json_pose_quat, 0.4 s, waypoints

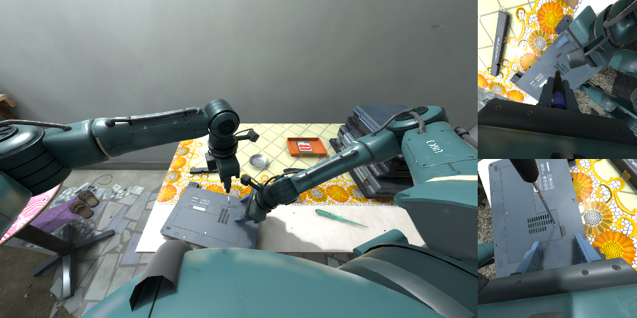R 365 -130 39, 34 46 -82, 82 -57 1, 66. L 390 -93 192, 0 0 -100, -100 4 0, 17. Base. Head -20 45. Camera 105 -28 573, 67 -24 -71, -34 -94 0
{"right": {"position": [0.365, -0.130, 0.039], "rotation": [0.132, -0.845, -0.443, -0.268], "gripper": 0.066}, "left": {"position": [0.390, -0.093, 0.192], "rotation": [0.003, -0.694, 0.720, 0.000], "gripper": 0.017}, "base": [0.000, 0.000, 0.000], "head": [-0.351, 0.784]}

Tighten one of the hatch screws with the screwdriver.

{"right": {"position": [0.365, -0.130, 0.037], "rotation": [0.129, -0.845, -0.443, -0.268]}, "left": {"position": [0.387, -0.095, 0.192], "rotation": [0.004, -0.951, 0.310, 0.002], "gripper": 0.000}}
